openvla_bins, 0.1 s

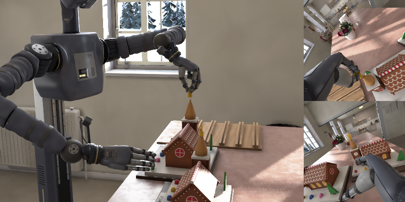R -45 185 1280, 58 27 77, 81 -9 -58, 96, tips 15 -12 123, 21 106 124, 4 106 125, -13 107 122, -28 104 102. L 154 -49 1562, 9 98 20, -96 3 29, 1, tips 16 -37 124, 25 -52 126, 7 -55 125, -10 -42 56, -22 -41 51. Base. Camera 1480, -2 -98 -22

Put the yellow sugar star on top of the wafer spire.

128 128 128 128 128 128 255 128 128 128 128 128 128 128 128 128 128 128 128 128 128 128 129 130 128 127 119 127 0 128 128 128 128 128 128 128 128 128 128 128 128 128 128 128 128 128 128
